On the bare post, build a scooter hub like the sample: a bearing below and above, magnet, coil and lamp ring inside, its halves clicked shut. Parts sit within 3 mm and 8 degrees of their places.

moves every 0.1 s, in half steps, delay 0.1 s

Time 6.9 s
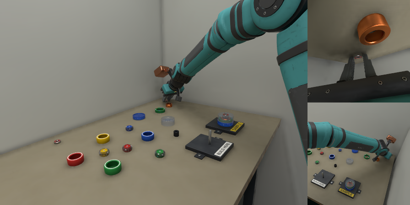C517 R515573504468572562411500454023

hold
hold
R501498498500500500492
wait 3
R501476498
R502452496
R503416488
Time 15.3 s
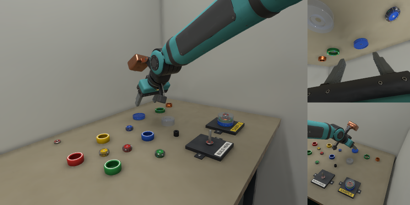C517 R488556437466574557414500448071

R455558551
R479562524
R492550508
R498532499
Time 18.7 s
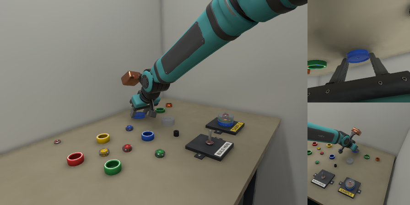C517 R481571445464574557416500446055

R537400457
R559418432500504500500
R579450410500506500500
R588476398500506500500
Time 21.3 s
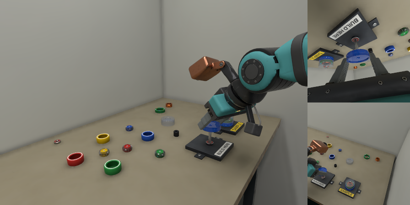C517 R540557377472574561409500458055

R500524500
R502528501
R502536501
R502544501
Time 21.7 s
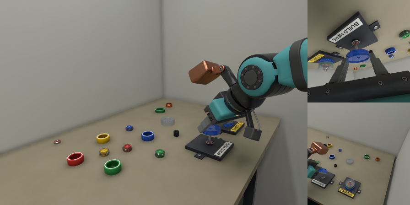C517 R540560377472574561409500458055

R500546500
R500542500
R500536500
R502528501
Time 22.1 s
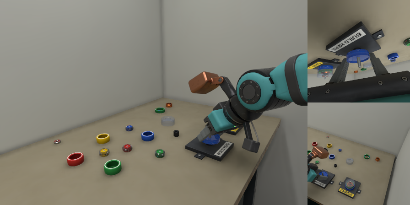C517 R540567377472574561409500458055

R502518501
hold
hold
hold
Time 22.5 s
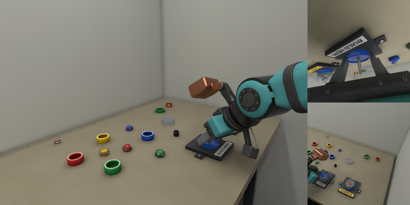C517 R540570377471573562409500458055

R503510499498500499510
hold
hold
R500504500
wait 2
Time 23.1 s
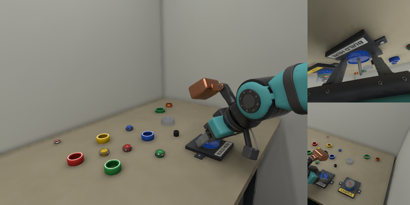C517 R540571377472574562409500458065

hold
R500486500
R500466500
R498432504
R492410508500498500492
R471416529498496499500
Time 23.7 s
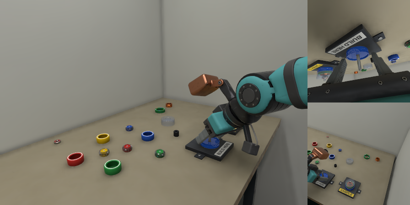C517 R540567377472574561409500458065

R445440553496494498492
R423470576494492498500
R412488587493490497492
R410506586493490497500
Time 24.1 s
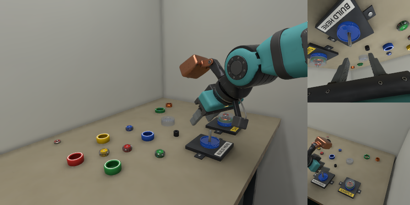C517 R533555384471575559410500456049

R417522578494490498494
R437542556
R463556532498496499500
R486554514500498500500
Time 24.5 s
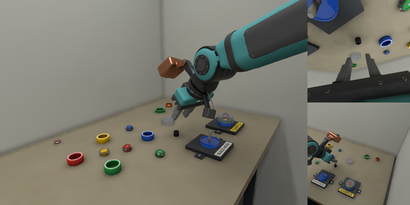C517 R519558397469578555413500451035

R497544503
R500526500
hold
hold
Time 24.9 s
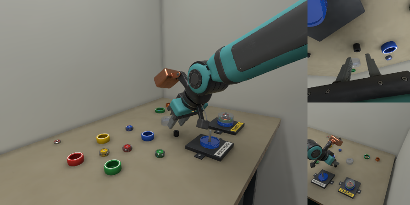C517 R517566399469578554413500450035

hold
R501510498
R501522498
R503532499
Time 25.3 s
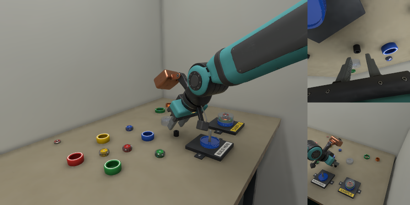C517 R517568399469578554413500450035

R503530499
R503520497
hold
R501500498
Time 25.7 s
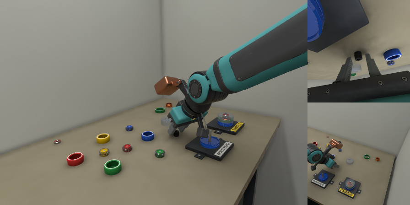C517 R517572399469578554413500450035

R501498498500500500492
hold
R501498498500500500492
R500498500500500500492
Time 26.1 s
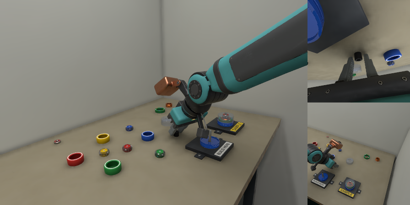C517 R517572399469578554413500450023

R500498500500500500492
R500498500500500500492
R503498499
R503498499500500500492
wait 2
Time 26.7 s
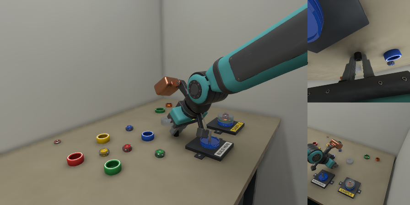C517 R517572399469578554413500450018

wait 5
R500480500
R503456499
R507422494
R516400483500502500500
